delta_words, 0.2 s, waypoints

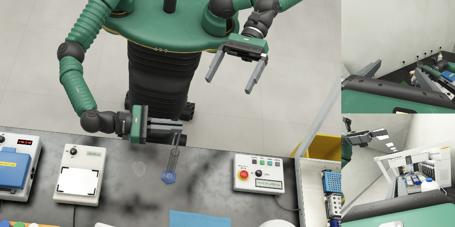R 123 1062 553, 100 0 -3, -3 -1 -100, 6. L 240 877 600, -44 24 -86, -78 37 50, 110. Camera 1503, 8 87 49, 100 -9 0

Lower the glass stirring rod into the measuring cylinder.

R right 1 down 50 tipaway 0 close 6 L right 0 tipaway 0
